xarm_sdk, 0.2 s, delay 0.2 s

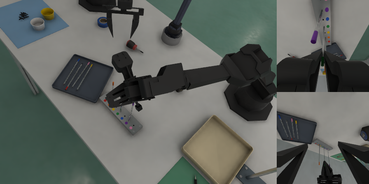R 311 -78 167, 40 37 -84, -68 74 0, 66. L 499 93 140, -17 -46 -87, 95 -32 -1, 3. Camera 785 295 713, -48 -25 -84, -63 77 14
right.set_servo_cartesian([311.3, -77.9, 167.4, 180.0, 32.6, -137.4])
right.set_gripper_position(848)
left.set_servo_cartesian([498.5, 92.7, 140.4, -179.2, 29.5, 71.8])
left.set_gripper_position(45)

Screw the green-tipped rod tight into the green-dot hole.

left.set_servo_cartesian([498.2, 92.9, 140.5, -179.0, 30.1, 60.6])
left.set_gripper_position(0)
